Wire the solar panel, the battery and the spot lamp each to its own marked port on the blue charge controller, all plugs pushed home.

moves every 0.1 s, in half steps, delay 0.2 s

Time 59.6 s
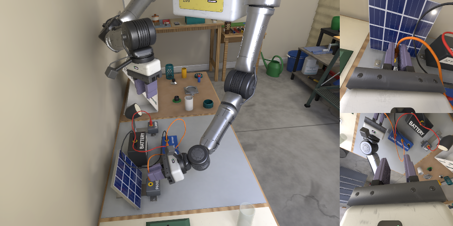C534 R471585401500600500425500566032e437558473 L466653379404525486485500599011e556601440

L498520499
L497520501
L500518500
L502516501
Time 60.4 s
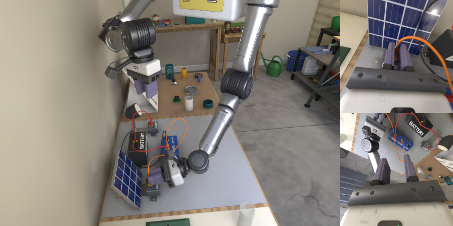C534 R471585401500600500425500566032e437558473 L466658378404523486485501599011e552600438

L508528510
L508524510
hold
hold
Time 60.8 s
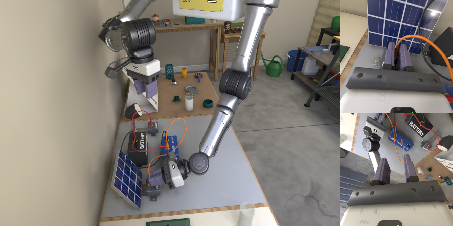C534 R471585401500600500425500566032e437558473 L466659378403522486486501599011e550599437

L504510505
L502500501
L500496500
hold
hold
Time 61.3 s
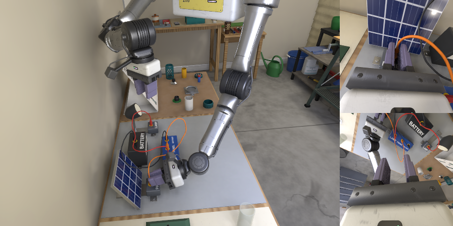C534 R471585401500600500425500566032e437558473 L466659378404524486485500599011e551600437

hold
L500496500502500501514
hold
hold
hold
